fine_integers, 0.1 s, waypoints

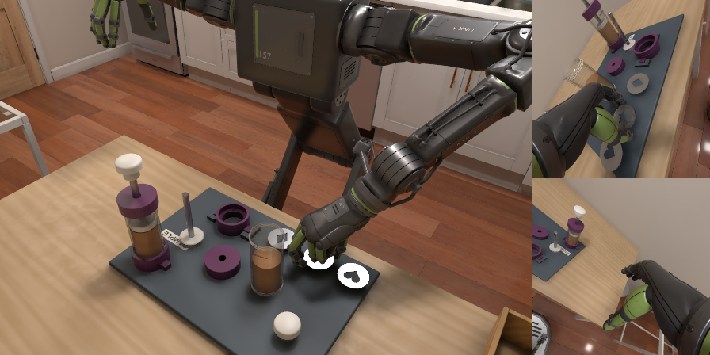R 356 -207 323, -1 0 -100, 100 0 -1, 96, tips 15 -12 123, 21 106 124, 4 106 125, -13 107 122, -28 104 102. L 444 294 34, 1 -2 -100, -69 72 -3, 49, tips 15 -14 124, 24 -78 126, 6 -79 125, -10 -40 61, -21 -40 55. Base. Camera 935 500 615, -66 -43 -61, -55 84 0
35583,-20749,32316,-22180,-22186,94,9600,1497,-1204,12306,2111,10564,12424,396,10632,12532,-1254,10668,12163,-2815,10436,10223,44428,29361,3374,-11742,29088,-427,4934,1493,-1372,12418,2418,-7763,12562,597,-7850,12515,-957,-4007,6094,-2131,-4003,5488,0,0,0

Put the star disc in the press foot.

35587,-20748,32335,-22213,-22214,-19,9600,1492,-1200,12307,2113,10562,12425,393,10631,12533,-1256,10666,12164,-2816,10434,10224,44428,29361,4874,-11755,29050,-210,3499,1509,-1917,12361,2386,-7432,12543,597,-7464,12444,-967,-4011,6124,-2115,-4038,5418,4,-4,1
